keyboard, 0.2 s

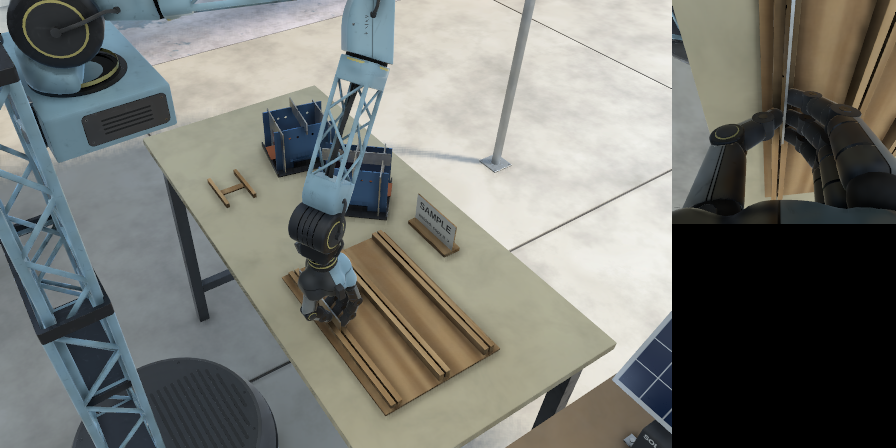R -11 1047 867, 9 99 9, 84 -13 53, 0, tips 0 -12 175, 30 9 177, 0 8 178, -30 8 177. Camera 1940, 0 67 74, 100 0 0

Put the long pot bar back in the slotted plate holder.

> r1 thumb 0 -12 5 index 0 6 2 middle 0 9 4 ring 0 6 2
